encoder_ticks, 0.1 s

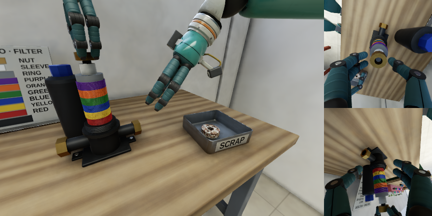R joints 73 59 -57 104 -81 63 73, 470 -69 160, 7 57 -82, -96 26 10, 70, tips 0 -44 146, 12 43 147, -12 43 146. L joints 123 44 -102 80 -58 80 82, 505 77 257, -1 0 -100, 88 48 -1, 46, tips 0 32 145, 12 -31 146, -12 -31 147. Torso joints 480. Base. Head -12 24. Camera 198 -20 252, 89 -20 -41, -22 -98 0
2876,2715,1405,3237,1124,2764,2882,70,0,-44,146,12,43,147,-12,43,146,3444,2545,891,2954,1386,2959,2986,46,0,32,145,12,-31,146,-12,-31,147,480,0,0,2048,1907,2322

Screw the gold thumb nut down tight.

2876,2716,1405,3238,1124,2764,2883,71,0,-45,146,12,43,147,-12,43,146,3470,2537,850,2954,1414,2939,3274,44,0,30,145,12,-29,146,-12,-29,147,480,0,0,2048,1906,2322
